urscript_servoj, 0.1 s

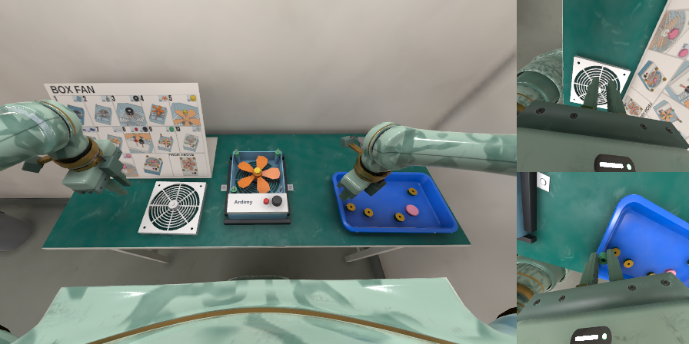R joints 87 62 -102 127 98 -91 62, 371 -257 89, 0 -1 -100, 56 -83 1, 17. L joints 53 74 -53 126 112 -110 -7, 378 340 141, -1 0 -100, 100 -1 -1, 16. Torso joints 293. Base. Camera 153 -2 563, 53 -1 -85, -2 -100 0
servoj([1.5180, 1.0742, -1.7886, 2.2200, 1.7029, -1.5819, 1.0741]) # right
rq_move(217) # right
servoj([0.9251, 1.2923, -0.9263, 2.1958, 1.9567, -1.9219, -0.1294]) # left
rq_move(219) # left
set_torso([0.293])
set_base([0.000, 0.000, 0.0000])

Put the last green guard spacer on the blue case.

servoj([1.5813, 0.8753, -1.8131, 2.1857, 1.7580, -1.6008, 1.3501]) # right
rq_move(255) # right
servoj([0.9259, 1.2946, -0.9249, 2.1974, 1.9588, -1.9208, -0.1302]) # left
set_base([0.000, 0.000, -0.0003])
